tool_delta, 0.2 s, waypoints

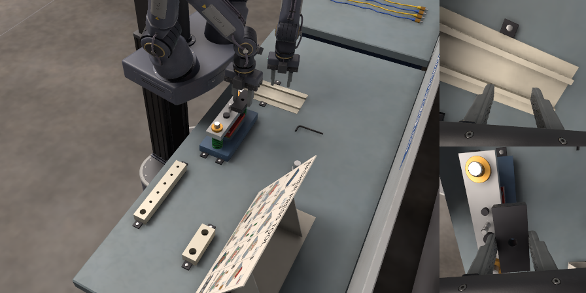R 71 982 1107, 0 100 0, 88 0 -47, 40. L 226 1093 1330, -1 100 0, 98 1 -18, 48. Base. Camera 1165, 0 74 68, 100 0 0

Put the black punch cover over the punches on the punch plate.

R500478502500500500490 L499499500499500500500 B500500500
